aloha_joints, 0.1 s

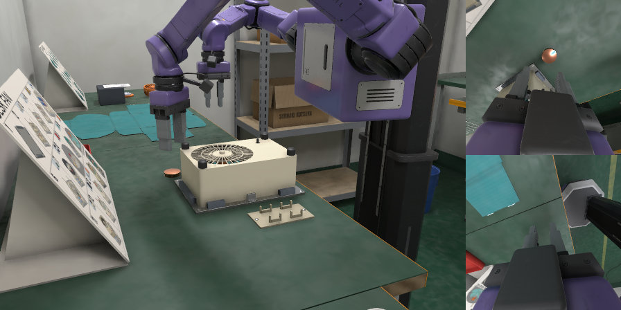R joints 137 70 45 137 71 95 -60, 356 -240 918, 0 0 -100, -100 -2 0, 26. L joints 130 9 41 96 -27 -64 37, 492 55 891, -1 0 -100, -55 -83 0, 54. Torso joints 693. Base. Camera 508 963 1163, -16 -93 -32, -98 17 -1
[2.262, 0.157, 0.712, 1.669, -0.476, -1.122, 0.653, 0.57, 2.395, 1.222, 0.783, 2.394, 1.246, 1.666, -1.048, 0.28, 0.693, 0.000, 0.000, 0.000]

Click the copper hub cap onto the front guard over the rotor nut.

[2.172, 0.085, 0.699, 1.610, -0.532, -1.048, 0.690, 0.57, 2.393, 1.222, 0.783, 2.396, 1.244, 1.663, -1.045, 0.28, 0.694, 0.000, 0.000, 0.000]
